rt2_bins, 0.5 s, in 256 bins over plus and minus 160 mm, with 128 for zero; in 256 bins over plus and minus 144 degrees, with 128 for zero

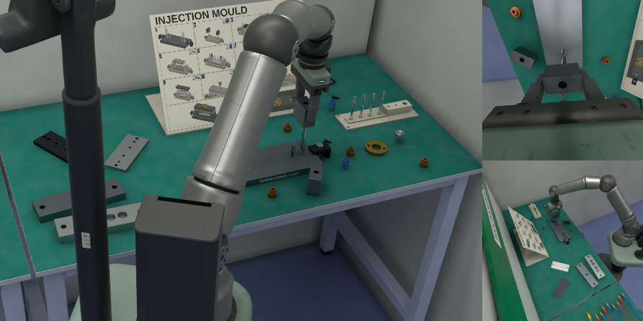R 613 -167 159, -1 0 -100, 88 47 -1, 58. Base. Camera -941 -138 1173, 79 6 -61, 12 -99 7

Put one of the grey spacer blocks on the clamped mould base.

0 131 125 128 128 128 129 144 128 128 128
